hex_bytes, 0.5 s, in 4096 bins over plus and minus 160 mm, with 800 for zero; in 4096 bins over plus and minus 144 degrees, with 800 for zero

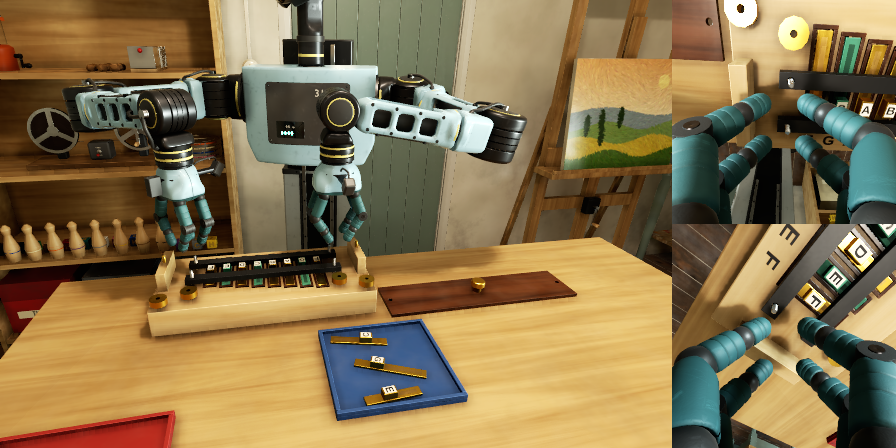R -265 318 659, 0 100 -1, 78 0 -63, 18, tips 19 -17 131, 19 18 131, -19 18 131, -19 -17 131. L 3 317 692, 0 100 0, -97 0 -23, 18, tips 19 17 131, 19 -17 131, -19 -17 131, -19 17 131. Base. Camera 442, 0 40 92, 100 -1 0

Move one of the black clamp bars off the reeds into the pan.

83277A89F8017FC98BD608008008008008008008008008008008008006B9825861803800B4FD69800800800800800800800800800800800800800800800
